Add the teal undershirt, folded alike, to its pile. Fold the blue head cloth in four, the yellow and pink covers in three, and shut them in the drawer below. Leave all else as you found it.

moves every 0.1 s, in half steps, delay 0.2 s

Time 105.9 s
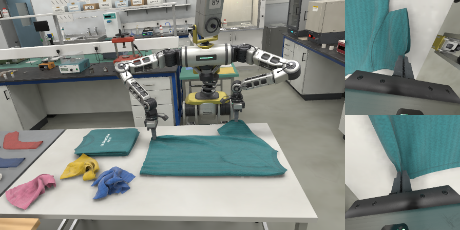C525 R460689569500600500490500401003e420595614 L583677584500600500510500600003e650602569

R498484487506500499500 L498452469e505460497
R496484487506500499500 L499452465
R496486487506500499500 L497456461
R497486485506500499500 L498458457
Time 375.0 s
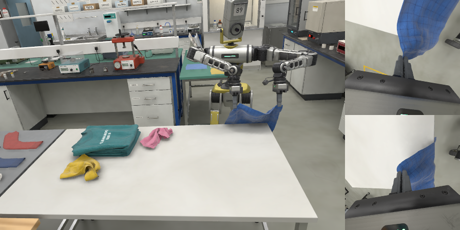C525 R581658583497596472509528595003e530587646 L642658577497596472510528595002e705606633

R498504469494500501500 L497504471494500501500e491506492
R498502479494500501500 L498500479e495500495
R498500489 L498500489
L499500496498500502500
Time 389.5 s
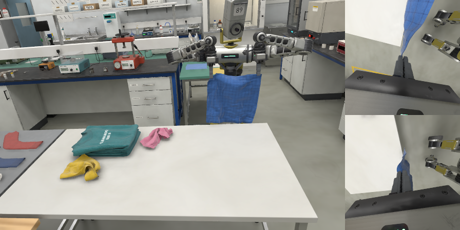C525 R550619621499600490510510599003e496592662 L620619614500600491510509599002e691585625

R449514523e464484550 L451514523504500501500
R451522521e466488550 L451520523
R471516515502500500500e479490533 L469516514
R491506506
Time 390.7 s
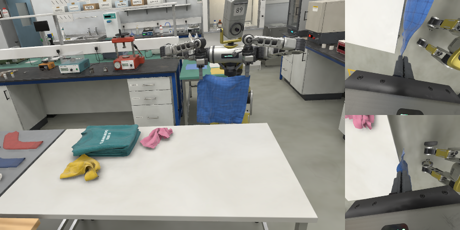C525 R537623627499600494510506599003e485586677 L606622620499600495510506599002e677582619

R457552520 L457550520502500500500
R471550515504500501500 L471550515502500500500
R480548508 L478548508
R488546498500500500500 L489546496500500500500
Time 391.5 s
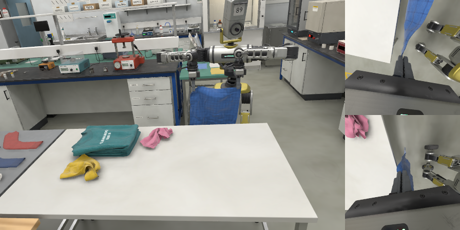C525 R525643630500600494510506599003e477596687 L595643623500600495510505599002e666590614

R495526444489500502500 L495528444492500500500
R495518444489500502500e510502480 L495518442489500502500
R495514442487500502500 L495514442487500502500
R493508440487500502500 L495510440487500502500
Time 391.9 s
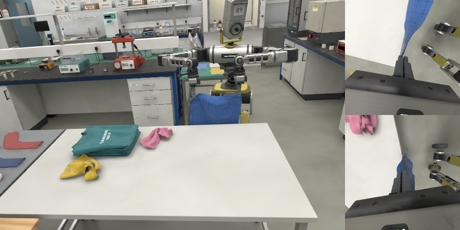C525 R524650618499599488510512599003e479600682 L593650611499599489510511599002e666593613

R494508438487500502500 L493508440487500502500
R494508438487500502500 L494506438487500502500
R494506438485500501500 L494506436487500502500e494500499
R494506436485500501500 L494508436487500502500e492498498
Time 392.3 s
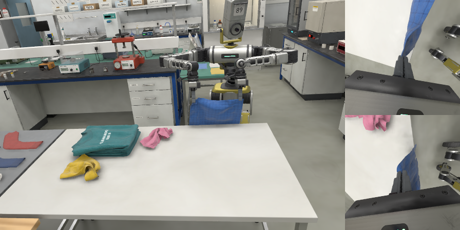C525 R522653605498598480509520597003e482601677 L592652598498598480510521597002e665595613

R494508438485500501500 L494506438485500501500
R494508438485500501500 L493508440484500501500
R494506438484500501500 L493508440483500503500
R494508438484500501500 L494508438483500503500
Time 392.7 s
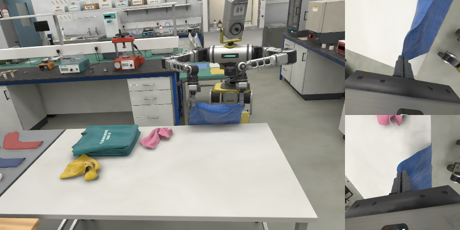C525 R521654592497595470509530595003e486602671 L591654585497595470510530595002e664595613

R493508440483500503500e516504483 L494506438484500501500
R493508440481500502500 L493508440484500501500
R494506438482500500500 L493508440483500503500e484506497
R494508438484500501500 L494508438483500503500e484506497
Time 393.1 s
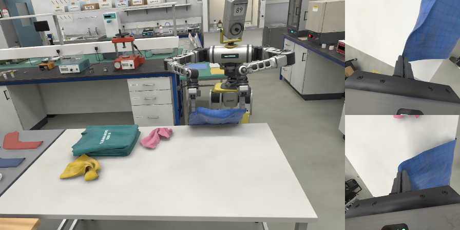C525 R520656577496590457509543590003e491605665 L589656570496591458509542590002e660598612

R493510440483500503500 L493510440481500502500e486506499
R493514440481500502500 L495512440481500502500
R495512442481500502500 L495510440481500502500
R496508446482500500500 L494508446484500501500
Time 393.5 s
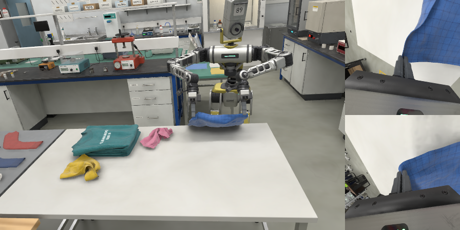C525 R518659563495584447508554584003e496609661 L588659557495584447508554584002e657599612

R495512454485500501500e523512484 L494512456485500501500
R495510464487500502500e519504485 L496510467487500502500
R498506477491500502500 L498506477491500502500
R500504490 L500504488496500501500
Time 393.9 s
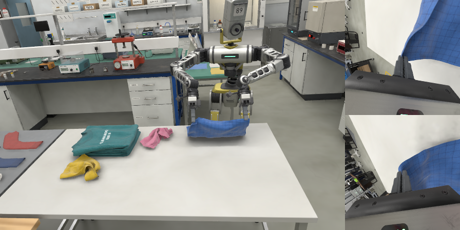C525 R517660554494579438508562578003e500611658 L587660547494579439508561579002e654602611

R499500496498500500500
hold
hold
L500500500
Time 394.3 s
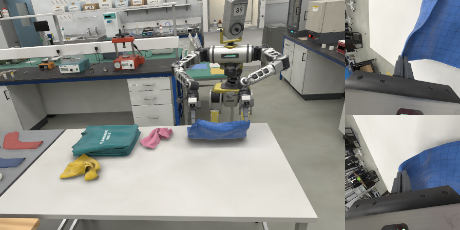C525 R517661552494577436507564576003e502611656 L587661545494577437507564577002e653602611

R500500502 L500500502
R497500507 L496502509
R493502515502500498500 L494502519502498498500
R487502524506498499500 L492504529504496499500
R486504530508496500500 L488504539506496499500
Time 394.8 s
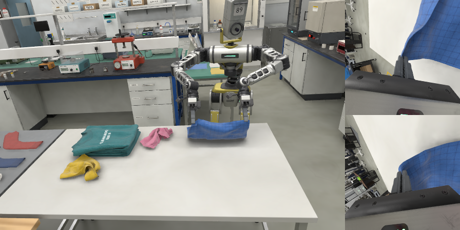C525 R517661553494577436507564576003e501611657 L586661546494577437507564577002e653602611

R487504534508496500500 L490506543506496499500
R489506537506496499500 L491506545506498499500
R490506539504498499500 L493506546
R492506541 L496504544502498500500
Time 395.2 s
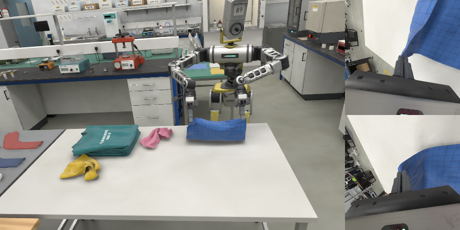C525 R514662559496580440506560580003e497611661 L584662555496580440506560580002e653602611

R494504542502500500500 L496504544
R494506542 L496506544502500500500
R496508542502500500500 L498508542
R496508542 L500508543
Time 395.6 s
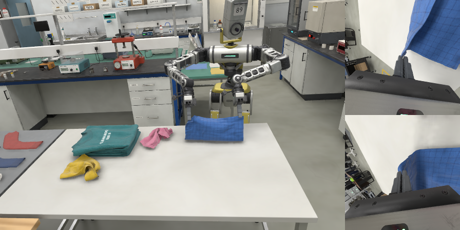C525 R512663569496581442505558581003e489611669 L583663566496581442505559581002e654602611

R498510540e478496528 L498510540498500500500
R499514538496500499500e478496530 L499514538496500499500
R499516535492500498500e477506536 L499518536494500501500
R499522535492500500500 L501522537492500500500e494504499
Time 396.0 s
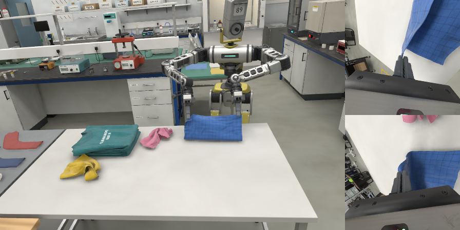C525 R512666578496581441505559581003e484611675 L583666574496580441505559580002e655603611

R501524535492500500500e491508517 L501526535492500500500e492508500
R502528533492500500500e486516532 L501526535492500500500
R500528533492500500500e488522530 L502528533492500500500
R500528531492500500500 L502528531492500500500
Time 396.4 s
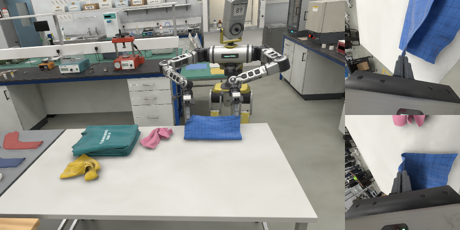C525 R512671586496577436505564577003e480613682 L583671582496577436505564577002e653605611

R503528529492500500500 L503528529492500500500
R503530529492500500500 L503530529492500500500
R503530527490500500500 L503530527490500500500
R503532527490500500500 L503532527490500500500
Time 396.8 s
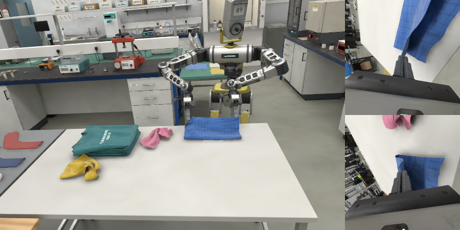C525 R512676591496573432505568573003e478617687 L584676588496573432505568573002e652609611

R504530523492500500500 L502530523492500500500
R502526519492500500500 L502526519492500500500
R501520515494500501500 L501520515
R500514510496500501500e501520515 L500514510496500499500
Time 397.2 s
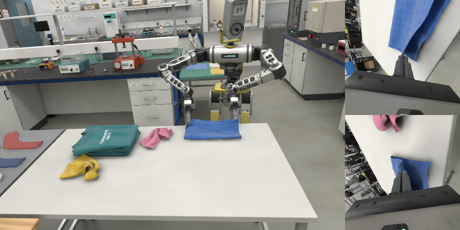C525 R513683597496568427505573568003e477622694 L584683593495568427504573568002e649616612

R499506504e500512510
Re501508504
L502500500
hold
